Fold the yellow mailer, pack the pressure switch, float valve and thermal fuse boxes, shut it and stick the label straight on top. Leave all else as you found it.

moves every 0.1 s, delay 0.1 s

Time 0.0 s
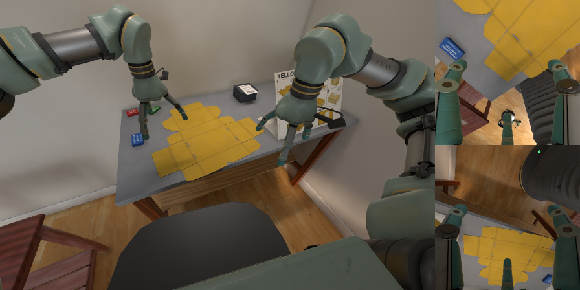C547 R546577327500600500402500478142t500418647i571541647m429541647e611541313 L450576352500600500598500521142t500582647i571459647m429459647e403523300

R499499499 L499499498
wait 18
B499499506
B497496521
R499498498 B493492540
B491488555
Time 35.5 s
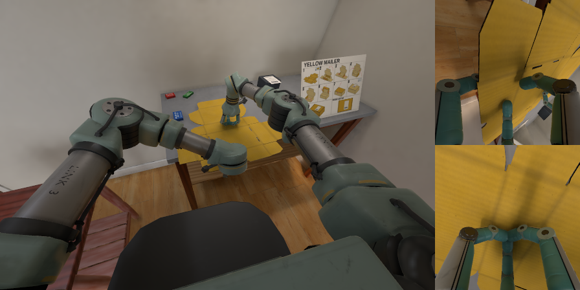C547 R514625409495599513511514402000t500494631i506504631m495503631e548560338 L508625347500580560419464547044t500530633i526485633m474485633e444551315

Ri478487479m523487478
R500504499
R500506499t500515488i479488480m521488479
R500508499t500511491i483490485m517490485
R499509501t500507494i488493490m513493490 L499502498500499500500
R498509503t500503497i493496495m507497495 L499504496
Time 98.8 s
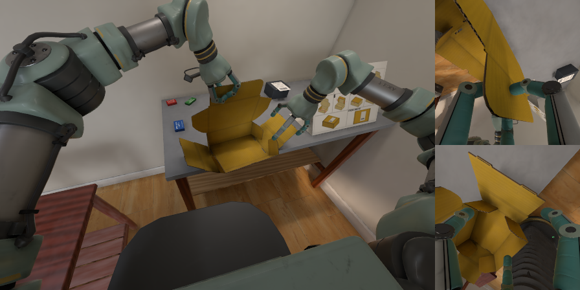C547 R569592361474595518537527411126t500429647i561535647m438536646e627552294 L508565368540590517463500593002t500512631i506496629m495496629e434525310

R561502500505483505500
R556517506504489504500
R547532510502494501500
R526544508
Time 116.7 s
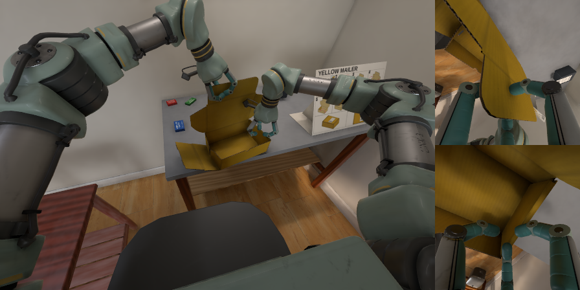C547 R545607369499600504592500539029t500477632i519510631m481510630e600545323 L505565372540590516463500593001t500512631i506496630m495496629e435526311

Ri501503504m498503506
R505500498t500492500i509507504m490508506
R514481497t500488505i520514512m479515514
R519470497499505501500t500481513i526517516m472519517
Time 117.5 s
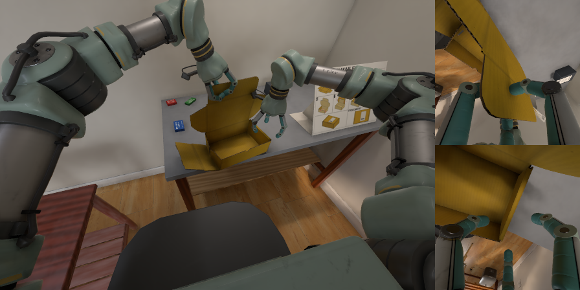C547 R549598368498600504599501516084t500456647i544526648m454528648e603541319 L505564371540590516463500593001t500512631i506496630m495496629e435525310

R494495501500533501500t500498500i496497499
R494495501500533502500
R494495500500533501500m501499500
R494495500500533502500
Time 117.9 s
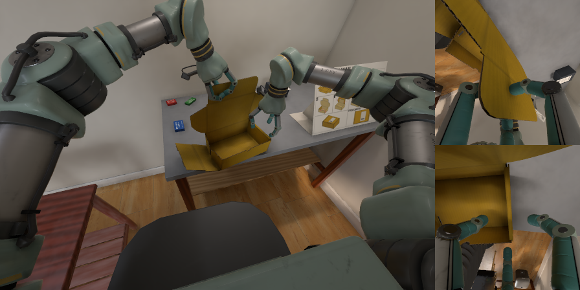C547 R547597369497600505597504477078t500454647i541524647m459524646e602543320 L505564371541590516462500593001t500512631i506496630m495496629e435525310

R494495500500533502500
R494495500501533502500
R494495500501533501500
R494495500500533501500
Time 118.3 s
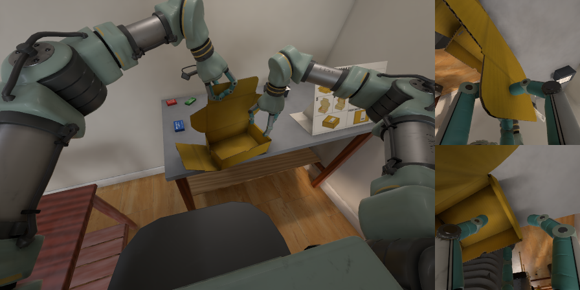C547 R546596369497600506583506445078t500454647i540524647m459524647e601543321 L505564371541590516463500593001t500512631i506496630m495496629e435525310

R494495501500533501500
R494495500500533502500
R494495501501532502500
R495495500501532502500
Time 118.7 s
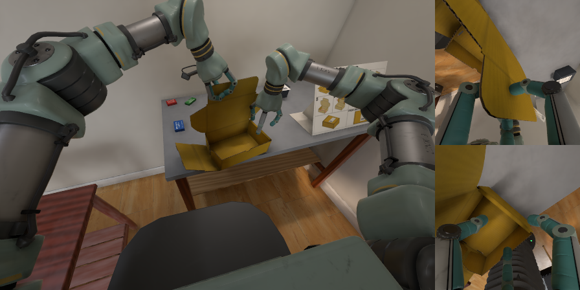C547 R544595370498600507555507417078t500454647i540524647m459523647e600544322 L505564371541590516463500593001t500512631i506496630m495496629e435525310

R494495500500532501500
R494495500500533501500
R494495500500533501500
R491501501501530502500
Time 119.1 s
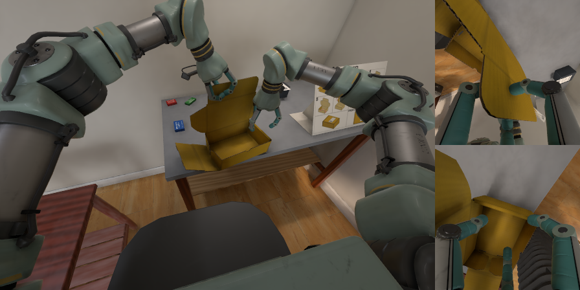C547 R542594370499600508519508402078t500454647i540524647m459523647e598545323 L505564371541590516463500593001t500512631i506496630m495496629e435525310

R484512500500523501500
R477528500500514501500
R474540499
R479549499
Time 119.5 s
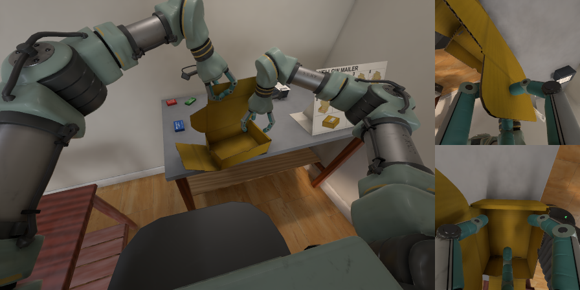C547 R537599371500600508492508401078t500454647i540524647m459523647e595549326 L505564371541590516463500593001t500512631i506496630m495496629e435525310

R488552499
R495548499501500500500
R499536498
R499525498 Lt500487491i485509486m515509486
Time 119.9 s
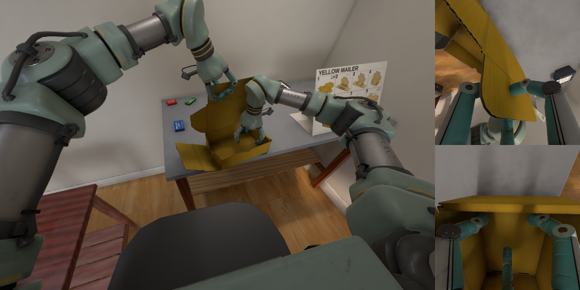C547 R533617371500600508492508401078t500454647i540524647m459523647e591559327 L505564371541590516463500593001t500512631i506496630m495496629e435525310

R499517498 Lt500503505i501500503m499500503
R500513499 L495499498t500525514i527485516m477487514
R500511499 L485498498t500536515i538478516m464480515
L470496495t500537510i536479512m465480512
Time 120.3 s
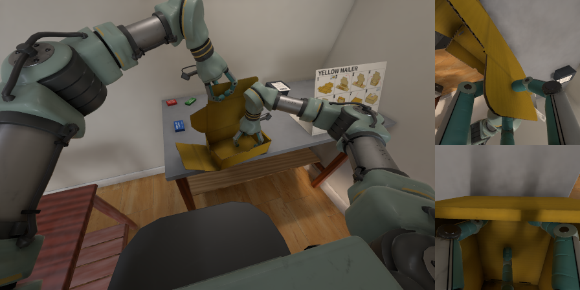C547 R532621371500600509492509401077t500454647i541523646m460523646e591563328 L505564371540590516463500593024t500524640i516491639m486491638e435525311

L455494487t500520503m476487505
L444493479
Ri498500502m500500501 L439493474m495497501
L443497468501503501500t500501500
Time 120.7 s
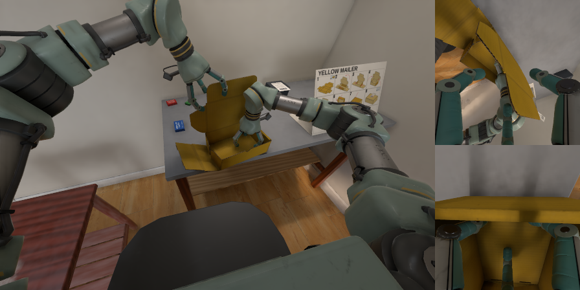C547 R532621371500600508492508401078t500454647i542523645m460523646e591563328 L490563367541590516463500593087t500551647i545474647m456475646e421525308

Ri497500503 L454505459504510505500t500501500
L466513449507517508500
R501510499501500500500m499500502 L473517443508522510500
L475519442508523511500
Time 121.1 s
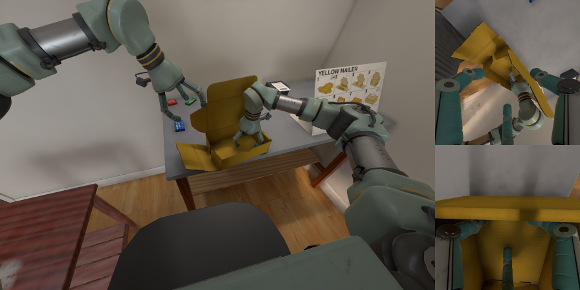C547 R533621372500600508492508401078t500454647i541523646m460523646e591563328 L474565353538591517475492596089t500552647i545474646m455474647e401525300

L475519442508523511500
Ri496500502 L476523445508522511500
L478530451508521510500
L481540460507520509500
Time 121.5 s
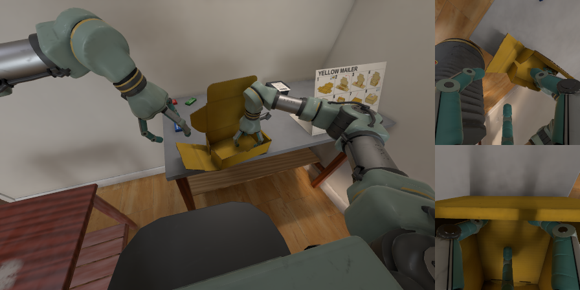C547 R533621372500600507492507401077t500454647i541523647m460523647e591563328 L465572333530594518503480598089t500552647i545474646m455474647e387525290

Rm498500501 L483550470507518508500
L487547480505515507500
L493531489
Ri495500502 L498512496501504502500
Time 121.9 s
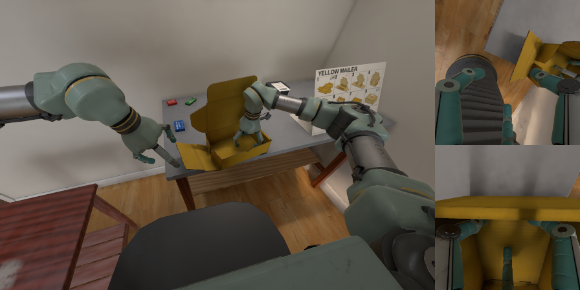C547 R533621372500600507492507401077t500454647i541523647m461523647e591563328 L458590322525595520526473593089t500552647i545474646m455474647e379533285

Ri495500501
hold
Ri495500501m498500500
hold
Rm497500500
Ri495500501 L502500501
hold
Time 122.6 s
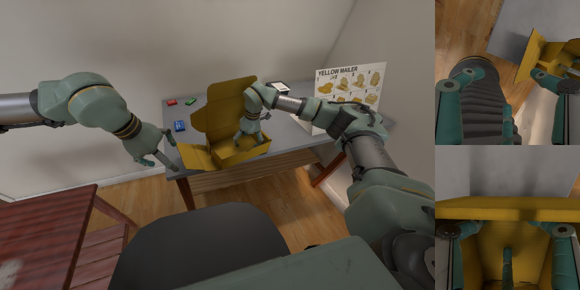C547 R533621372501600507492507401077t500454647i541523647m460523646e591563328 L458590322525595520527473592089t500552647i545474646m455474647e378533285

Ri495500501m498500501 L502499501
L501499501
hold
hold
L495520493502505503500
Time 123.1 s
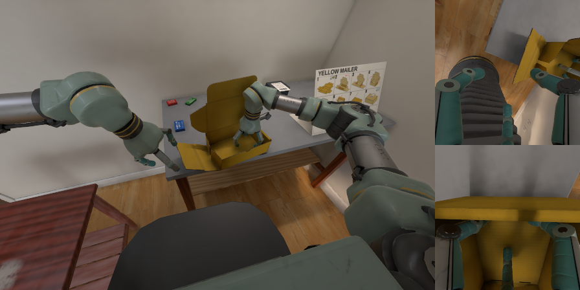C547 R533621372501600507492507401078t500454647i541523647m460523646e591563328 L459590323525595520527473592089t500552647i545474646m455474647e379533286

Ri494500501 L491538487504510505500
L491538486504510504500
L495520493
hold
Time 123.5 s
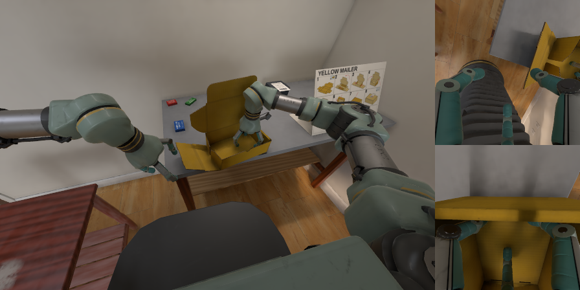C547 R533621372500600507492507401078t500454647i541524647m459523646e591563328 L456600320523595521536472589089t500552647i545474646m455474647e377538285

hold
Ri494499501
L500501500
L500509500
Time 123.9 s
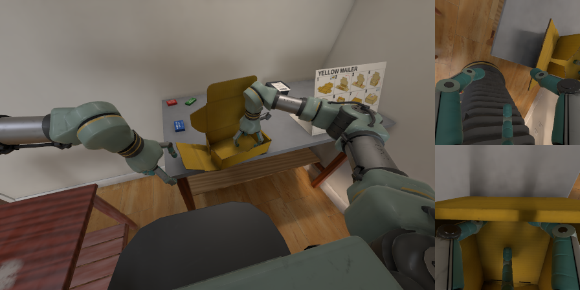C547 R533621372500600507492507401078t500454647i541524646m459523646e591563328 L456601319523595522537471588089t500552647i545474646m455474647e376539284

L500519500
L500526499
L501526500
Rm499500502 L507516503501501500500
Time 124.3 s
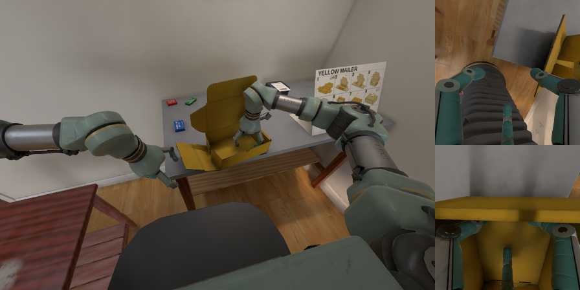C547 R533621372500600507492507401078t500454647i541523646m459523646e591563328 L456607319523595521537471588089t500552647i545474646m455474647e376542285

L514504507501503500500
L518490511502505500500
L519483513503508500500
L519481514505510499500
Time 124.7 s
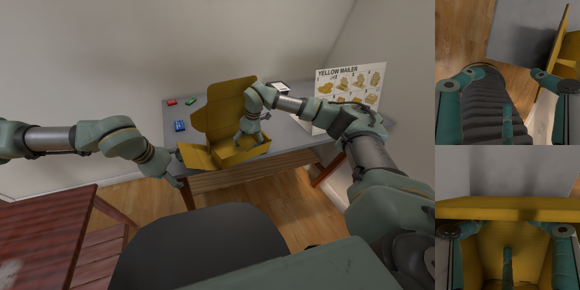C547 R533621372500600507492507401077t500454647i541523647m460523647e591563328 L460609322524594522540470586089t500552646i545474646m455474647e379545288

L520482515506512498500
Ri493499501m498500501 L521485516506512498500e510493509
L522488517507513497500e511496509
L523492517509513496500
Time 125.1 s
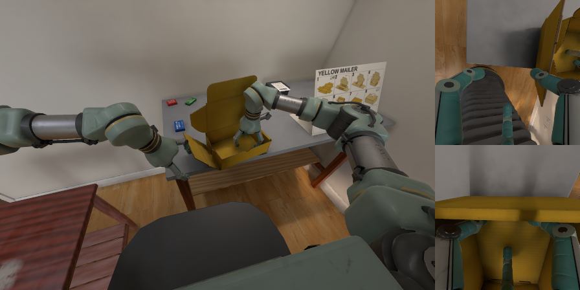C547 R533621372500600507492507401077t500454647i541523647m460523647e591563328 L468602328530592525553462576089t500552646i545474646m455474647e384541293

Ri493499500m498500500 L523495517510514494500t500501500
Ri493499500 L524496518510514493500
L522497518510513493500
L515498512507509495500
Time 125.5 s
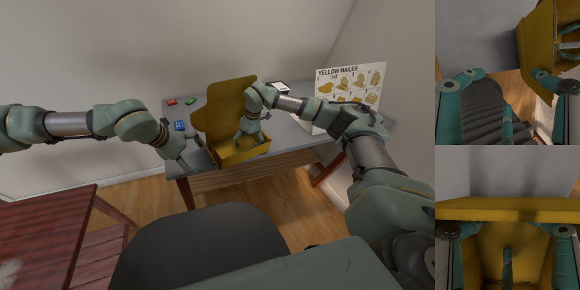C547 R533621372500600507492507401078t500454647i541523646m459523646e591563328 L476601333540587529560451563089t500552646i545474646m455474647e386543294

L508499506
Ri493499501
hold
Ri492499501
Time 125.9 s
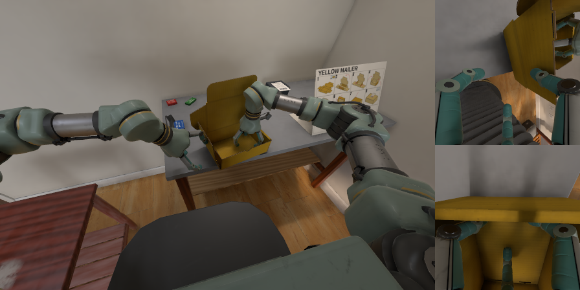C547 R533621372500600507492507401078t500454647i541523646m459523646e591563328 L479600335544584530562447557089t500552646i545474646m455474647e387545295

L501499501501501500500
Rm499500502 L507500506504505499500
L515501512508510498500
Ri492499502 L520503517510513497500
L522504519512514497500
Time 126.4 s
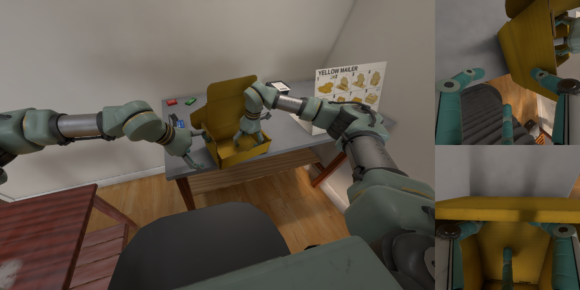C547 R533621372500600507492507401077t500454647i541524646m460523647e591563328 L483601339549581532566442547089t500552646i545474646m455474647e388547297

Ri492498501 L522507519511513498500
L522509518511512499500t500499500i498501500m501501500
L522511516507509503500i499500500
L522513514502506508500
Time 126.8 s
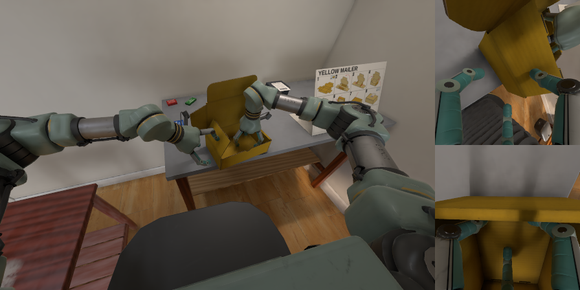C547 R533621372500600507492507401077t500454647i541523647m460523647e591563328 L490603344555576534570436531087t500550646i545474646m455474647e392551299

L520514511495502517500t500501500i499501500m501501500
L517513508490499524500t500499500i498502500m503501500
Rm498500501 L514511504487497529500t500495500i494504500m506503500
Rm498500500 L510511502486496530500t500488499i486508498m514508498
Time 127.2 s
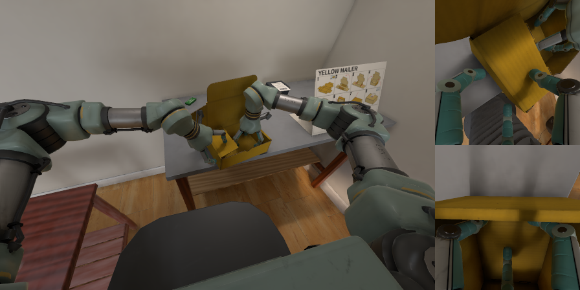C547 R533621372500600507492507401077t500454647i541523647m460523647e591563328 L496608348540587528582452532084t500549646i543475647m457475647e405547307

L505514499486496530500t500478496i474515493m526515493
Rm499500500 L499518498487496527500t500474492i470517489m530518489
L493521495490497522500t500484495i483510495m517510495
L489522495493498516500t500494496i497503499m502503499
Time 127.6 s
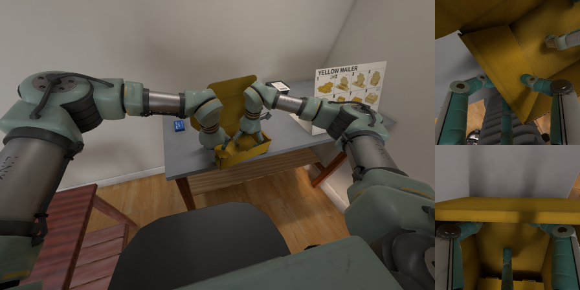C547 R533621372500600507492507401077t500454647i540523646m459523646e590563328 L496613347507599514591488540034t500530643i519487641m481487641e427536313

L490518496496499509500t500497496i497504488m503504488
Rm501500501 L493512499t500495495
L496507500t500495496i500500492m500500492
L497505501t500497495i509495500m491495500
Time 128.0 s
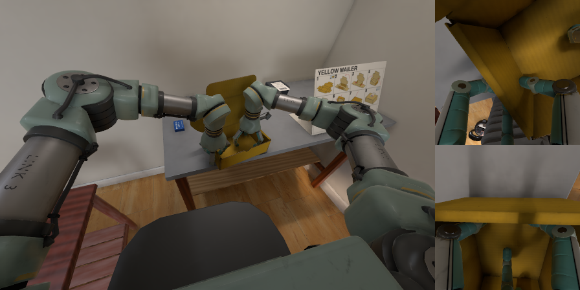C547 R532621372500600507492507401078t500454647i539524646m458523646e590563328 L494618347496599510591499542024t500529639i513492629m487493630e435537314

Ri494498501 L498504502t500501494i515492504m486492504
Ri494498501m502499501 L499503502i510494503m490494503
Ri494498501 L500501503t500501497
L501500503t500503501i499500500m501501500
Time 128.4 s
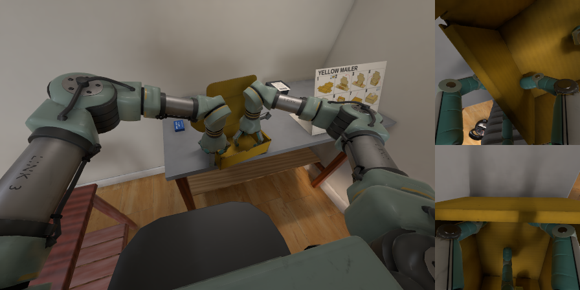C547 R532621372500600507492507401077t500454647i540523647m459523647e590563328 L494620347496599510591500542044t500531633i525485632m475485633e436538314

L502501503t500497499i492505496m509505496
L502502503t500489497i485509492m516509492
Rm502500501 L501504503t500483492i480512486m520512486
L499504502t500482491i481511486m518511486
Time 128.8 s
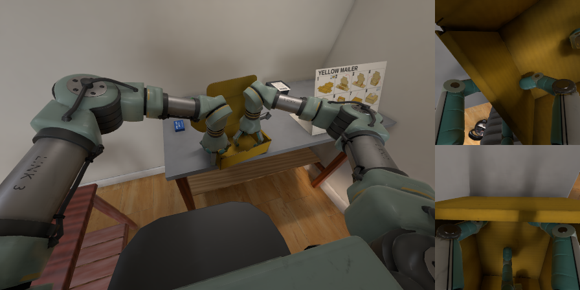C547 R532621372500600507492507401077t500454647i540523647m459523647e590563328 L495620348496599509591500542026t500527632i514489628m486489628e438539314

L499504502i487511489m513511489
L498504502t500481490i488514492m513514491
L497505503t500481490i490514493m511514492
L497505503t500482491i490514494m511514492
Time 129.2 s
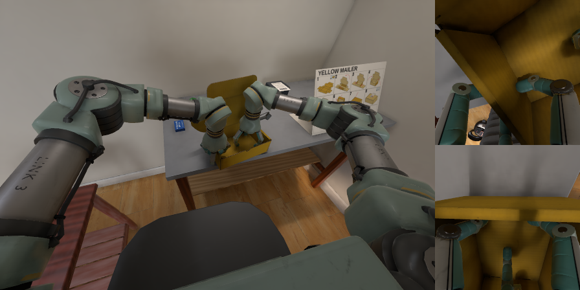C547 R533621372500600507492507401077t500454647i541523647m460523647e591563329 L495621349496599510591500542011t500519629i507493625m493493625e437539315

Ri493499501 L498505504t500485493i488513493m513513491
L499504503t500488495i487512491m515512490
L498505504t500487494i486512489m516513488
Ri492500501 Lt500485493i484513487m517513486
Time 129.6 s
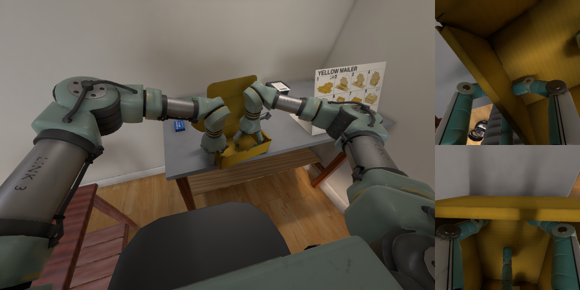C547 R533621372500600508492508401077t500454647i541523647m460522647e590563329 L494621349496599510591499542006t500516629i506494628m494494628e437540315

Rm501502501 L498504504i483512485m517514484
Ri492500500m501502500 L498504503t500485492m518513483
Lt500485491i483513483
hold
hold
